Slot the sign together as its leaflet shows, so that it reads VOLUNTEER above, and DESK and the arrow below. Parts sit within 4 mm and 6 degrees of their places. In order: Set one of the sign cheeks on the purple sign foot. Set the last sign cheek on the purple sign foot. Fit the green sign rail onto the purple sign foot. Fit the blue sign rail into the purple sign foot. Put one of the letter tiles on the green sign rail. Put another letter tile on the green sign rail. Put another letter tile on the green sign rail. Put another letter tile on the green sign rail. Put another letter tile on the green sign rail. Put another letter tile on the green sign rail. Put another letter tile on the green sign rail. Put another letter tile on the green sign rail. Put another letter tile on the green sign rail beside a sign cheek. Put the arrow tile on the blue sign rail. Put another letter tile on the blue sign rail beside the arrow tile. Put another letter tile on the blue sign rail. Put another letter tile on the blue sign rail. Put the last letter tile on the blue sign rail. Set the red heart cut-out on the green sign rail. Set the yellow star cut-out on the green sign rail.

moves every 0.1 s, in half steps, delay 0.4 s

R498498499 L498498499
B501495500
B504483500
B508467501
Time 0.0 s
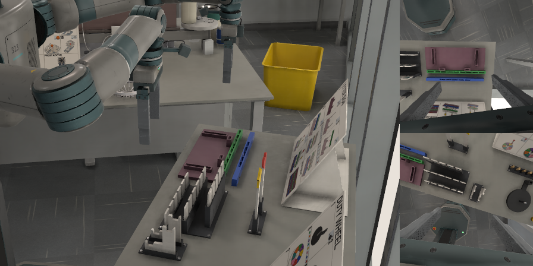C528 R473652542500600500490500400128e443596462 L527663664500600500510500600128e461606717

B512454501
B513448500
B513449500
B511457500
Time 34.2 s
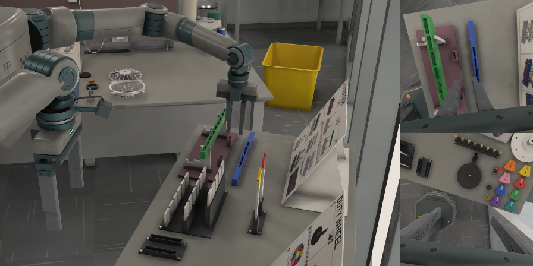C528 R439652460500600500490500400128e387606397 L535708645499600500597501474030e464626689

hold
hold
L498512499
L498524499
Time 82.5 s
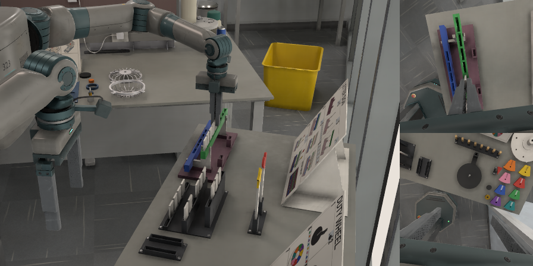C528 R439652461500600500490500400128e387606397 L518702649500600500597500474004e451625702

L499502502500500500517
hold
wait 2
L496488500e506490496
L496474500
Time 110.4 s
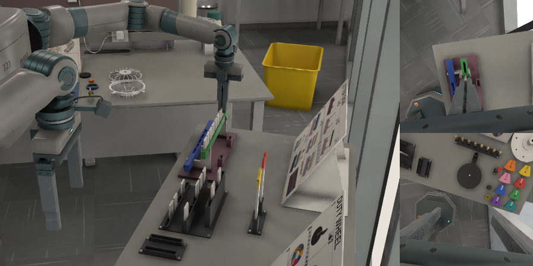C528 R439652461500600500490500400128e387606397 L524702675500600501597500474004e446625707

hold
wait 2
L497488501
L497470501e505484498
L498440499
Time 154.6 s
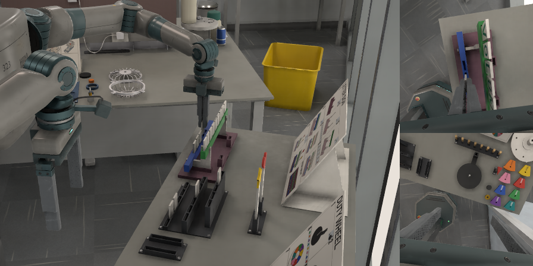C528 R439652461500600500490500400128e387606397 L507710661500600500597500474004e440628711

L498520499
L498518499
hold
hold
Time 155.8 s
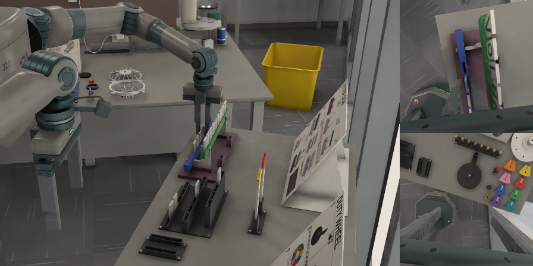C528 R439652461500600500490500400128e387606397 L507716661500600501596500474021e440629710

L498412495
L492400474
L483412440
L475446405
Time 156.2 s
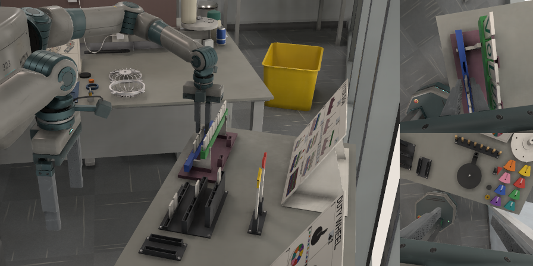C528 R439652461500600500490500400128e387606397 L507714661500600501596500474021e440629710

L471478379e556500459
L468504367
L467516364
L466522362
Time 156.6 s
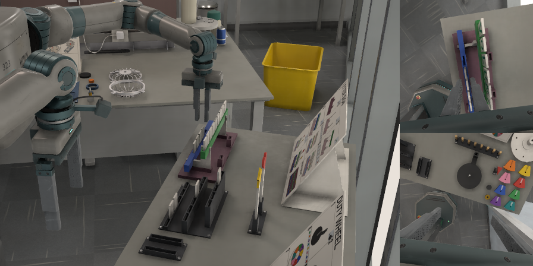C528 R439652461500600500490500400128e387606397 L506701656501600501596499474021e440625711

L466522362
L464524361
L466524362e575524411
L466524362e573526408
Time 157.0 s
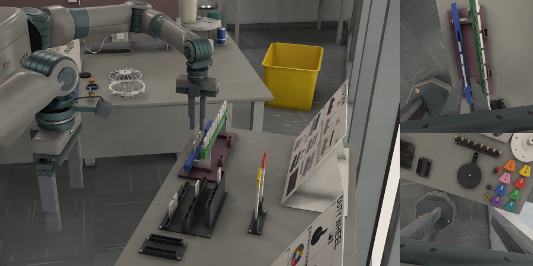C528 R439652460500600500490500400128e387606397 L502701636501600501596500474021e449626704

L466522362497500501500
L466522362
L464522363
L465522363
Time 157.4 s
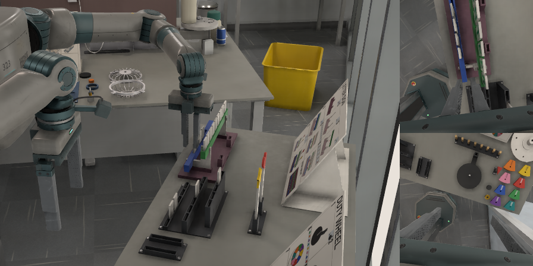C528 R439652460500600500490500400128e387606397 L497705614500600501597500474021e460631692

L465524363
L469536376
L474558398
L482572433
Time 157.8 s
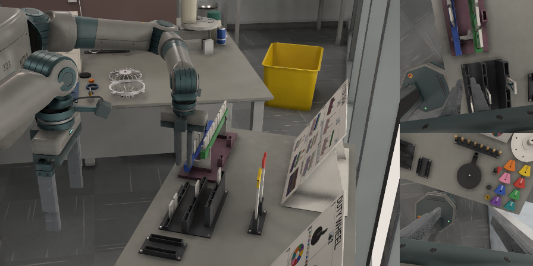C528 R439652460500600500490500400128e387606397 L492708591500600501597500474021e471635676

L488574464e500542461
L495556487
L497532497
hold
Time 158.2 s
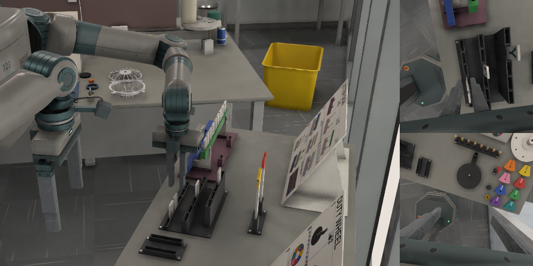C528 R439652460500600500490500400128e387606397 L487715572500600501597500474021e478642658

L497504501
hold
hold
hold
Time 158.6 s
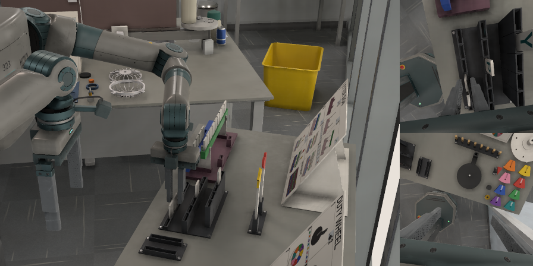C528 R439652460500600500490500400128e387606397 L487724569500600500597500474021e478647653

hold
hold
L498498504
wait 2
L499498502500500500479
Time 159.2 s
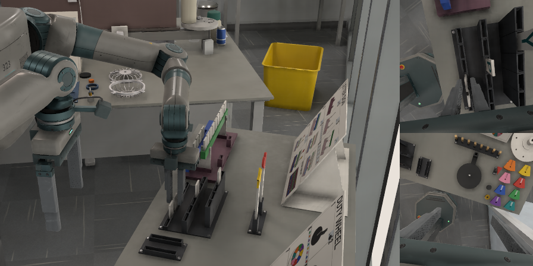C528 R439652460500600500490500400128e387606397 L487724569500600500596500474021e478647653

hold
L499498502
hold
L498488504
L498472504
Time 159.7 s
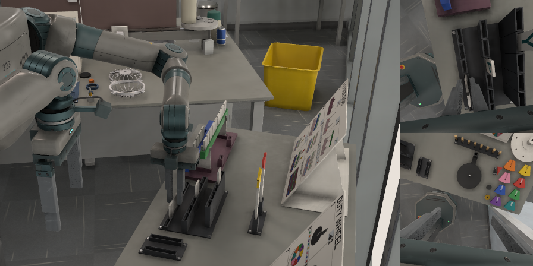C528 R439652460500600500490500400128e387606397 L487724569500600500597500474005e478647653

L498442504
L498408504
L504388524
L510390555
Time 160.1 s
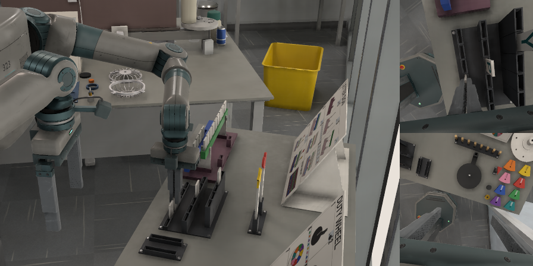C528 R439652460500600500490500400128e387606397 L487724569500600500597500474004e478647653

L520412592
L524440621
L529462639
L531474646
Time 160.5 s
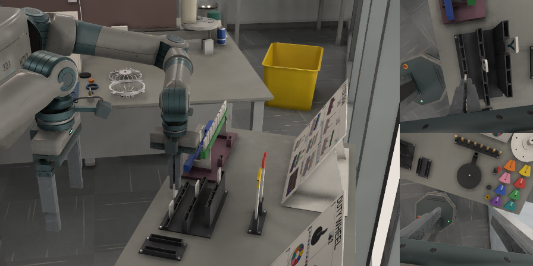C528 R439652460500600500490500400128e387606397 L487710571500600500597500474004e480641655

L532478648e434470615
L531480646e430470611
L532480646e427472603
L531480646e427474594
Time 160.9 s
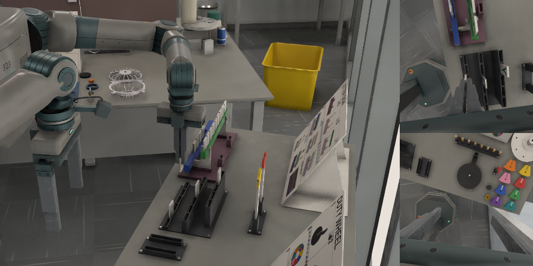C528 R439652460500600500490500400128e387606397 L491700589500600500596500474004e475633670

L532480648e425474587
L532480648
L532480648
L532480646
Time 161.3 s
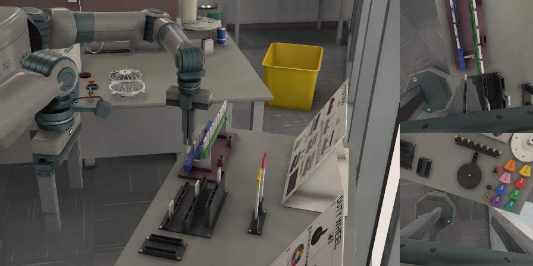C528 R439652460500600500490500400128e386605397 L496698612500600500596500474004e464629688

L532480646
L531480646
L530490643
L527508635
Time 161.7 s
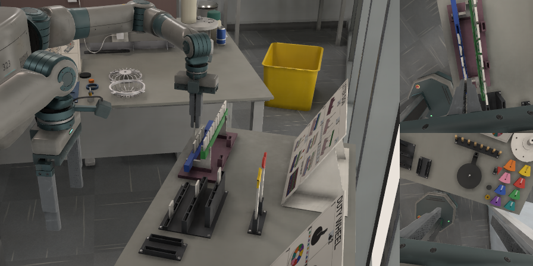C528 R439652460500600500490500400128e386606397 L502695635500600500596500474004e452625702

L523540609e469500521
L515574573
L509588539
L501584516
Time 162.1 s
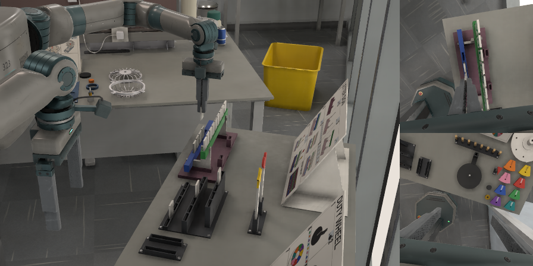C528 R439652461500600500490500400128e387606397 L507692658499600499596500474004e441623710

L498560504
L497534501
hold
hold
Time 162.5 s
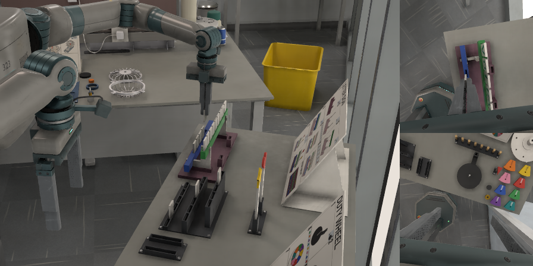C528 R439652461500600500490500400128e387606397 L509703670499600500596501474004e437624713

hold
hold
hold
L498498499
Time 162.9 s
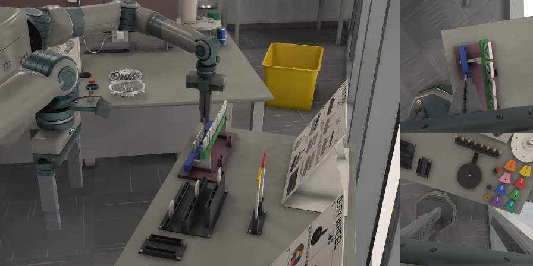C528 R439652461500600500490500400128e387606397 L509709670500600500597500474004e437627712

L497498497
hold
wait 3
L500506500
L499514502
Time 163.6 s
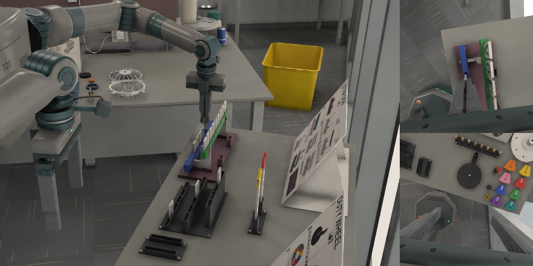C528 R439652461500600500490500400128e387606397 L509709670500600500597500474004e437627712

L499520502
L499520502
L498520499
L498520499501498498500
L498518499
L498516499
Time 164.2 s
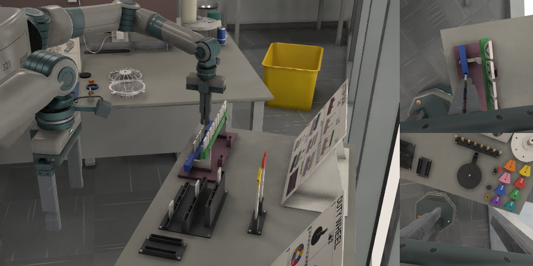C528 R439652461500600500490500400128e387606397 L509711670500600500597500474004e437627712

L498510499500500500500
hold
hold
L498500499500500500520
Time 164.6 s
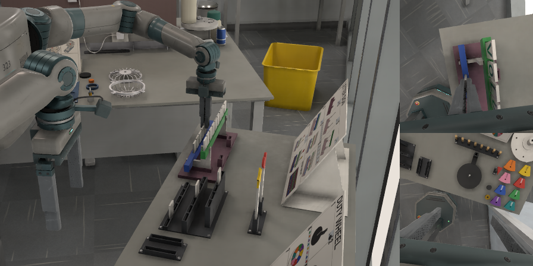C528 R439652461500600500490500400128e387606397 L509715670500600500597500474004e438629712

hold
hold
hold
L497494501
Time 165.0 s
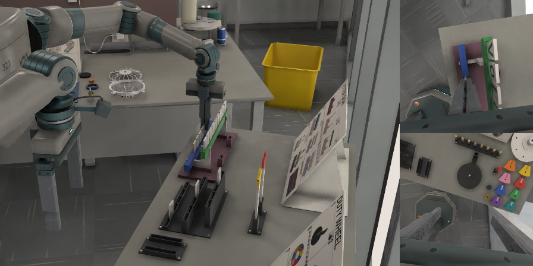C528 R439652461500600500490500400128e387606397 L509716670500600501597500474004e438629712

L497482501
L497462501
L500426500
L500396496
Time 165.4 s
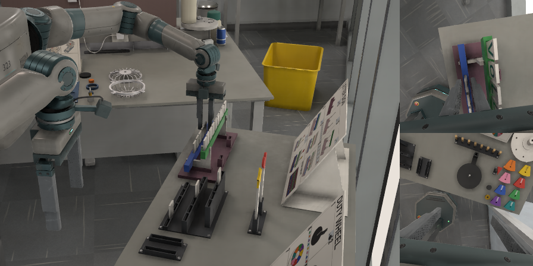C528 R439652461500600500490500400128e387606397 L509716670500600501597500474024e438629712

L508378477
L515382452e535464481
L528406418e559470463
L538434392
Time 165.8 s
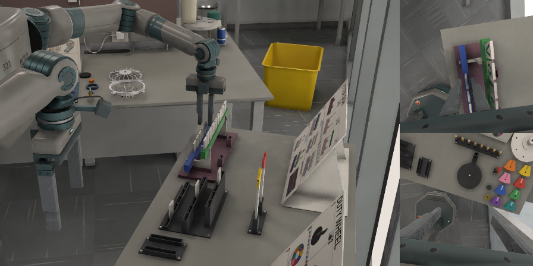C528 R439652461500600500490500400128e387606397 L510709670500600500597500475024e437628712

L544458373
L547470368
L547472363
L547474363
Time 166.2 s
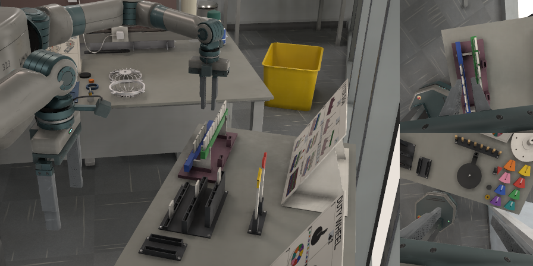C528 R439652461500600500490500400128e387606397 L512692662500600500597500474024e440622711

L547474363
L547474363e585490396
L549474364
L549474364
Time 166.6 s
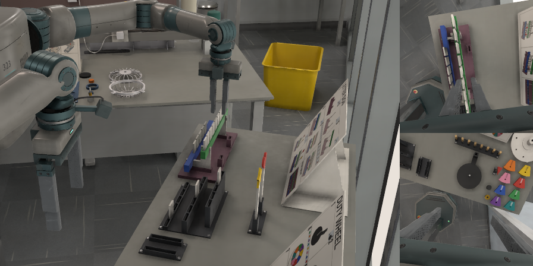C528 R439652460500600500490500400128e387606397 L520687641500600501597500475024e455621699

L547474363
L547474363
L547474363
L548474366e553486364
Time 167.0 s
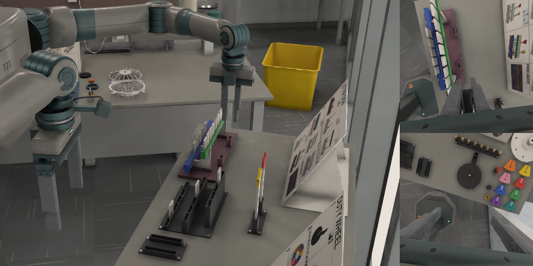C528 R439652460500600500490500400128e387606397 L528683619500600501597501475024e469620683

L548474366e547482359
L548476366e540478353
L547488368
L543506377
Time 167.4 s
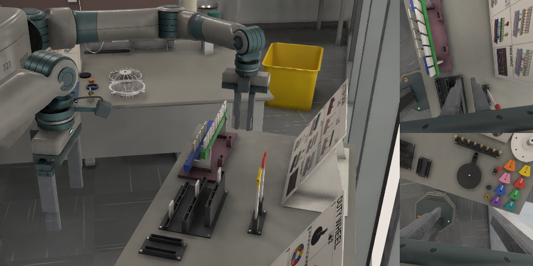C528 R439652460500600500490500400128e387606397 L536680598499600501597501475024e480619664

L533540407
L520570441
L510582474
L503574493
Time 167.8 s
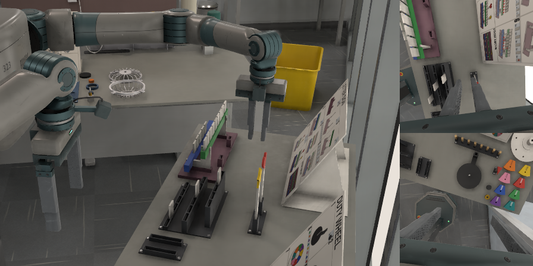C528 R439652460500600500490500400128e387606397 L544677576499600501597501475024e486616641

L500546500
hold
L497506501498500499500
hold
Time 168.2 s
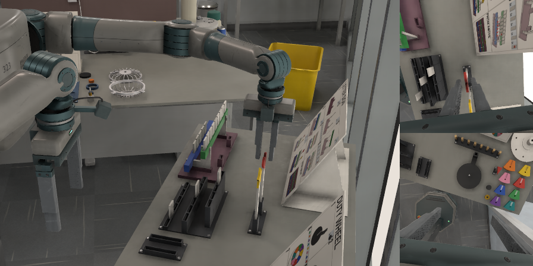C528 R439652460500600500490500400128e387606397 L548687566499600501597501475024e488620627

hold
hold
hold
hold
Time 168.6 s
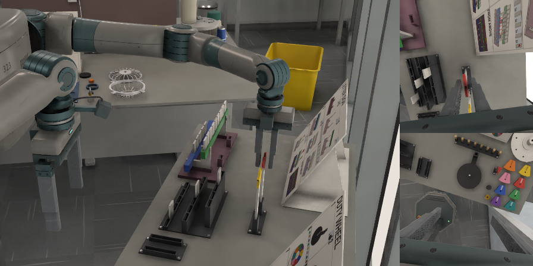C528 R439652460500600500490500400128e387606397 L548691566500600500597500475024e488623626

L498498505
hold
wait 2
L497498503
hold
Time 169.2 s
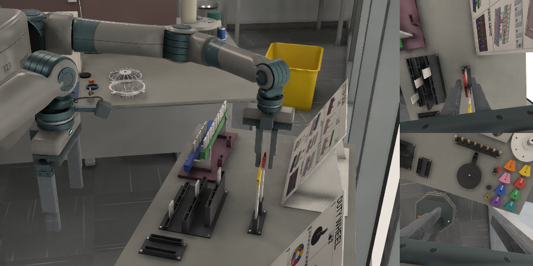C528 R439652460500600500490500400128e387606397 L548691566500600500597500475024e488624627

hold
L497498503500500500476
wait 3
L499490502
L499474502
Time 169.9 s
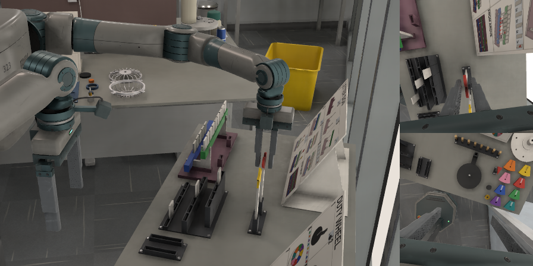C528 R439652460500600500490500400128e387606397 L548691566500600500597500475015e488624627

L499444502e501468492
L497408501e503442493
L497376503
L496358509
L491368533
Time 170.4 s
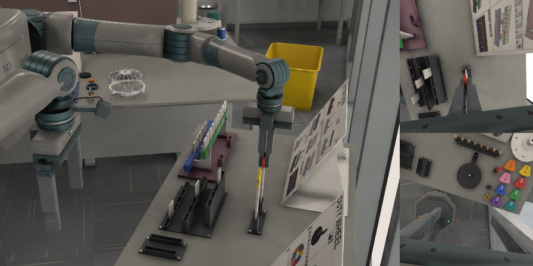C528 R439652460500600500490500400128e387606397 L548690566500600500597500475004e488623627

L485400572
L479444609
L476482636
L474506649e473510633
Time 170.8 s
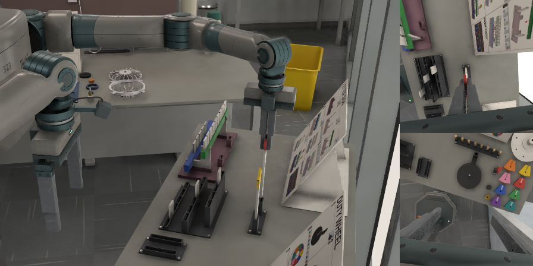C528 R439652460500600500490500400128e387606397 L548674566500600500597500474004e488613627

L472518650
L472522650
L472524650
L472524650
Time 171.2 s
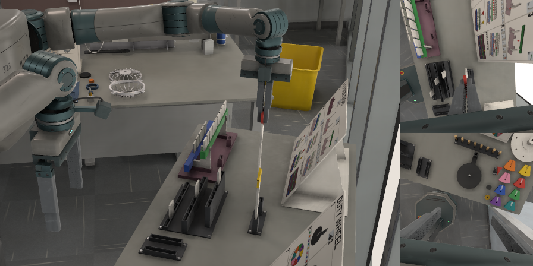C528 R439652460500600500490500400128e387606397 L546662580500600500597500475004e486608640

L473524652e448514610
L473524652
L473524652
L471524651
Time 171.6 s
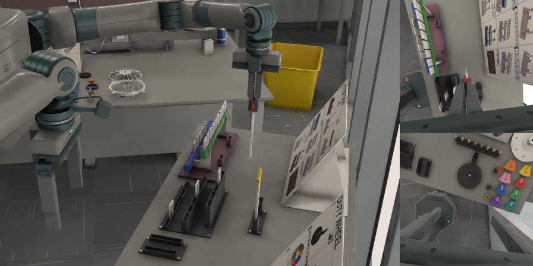C528 R439652460500600500490500400128e386606397 L542665603500600500597500474004e481611662

L472524650
L472522650
L472524650e435510576
L475528633e440506565
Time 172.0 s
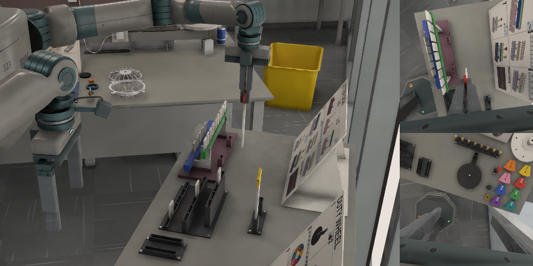C528 R439652460500600500490500400128e386606397 L538669627500600500597500474004e471613680

L480534603
L486530564
L492520532
hold
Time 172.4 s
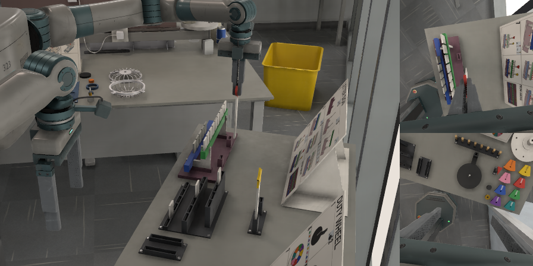C528 R439652460500600500490500400128e386606397 L534673651500600500597500474004e461616694

hold
hold
hold
hold
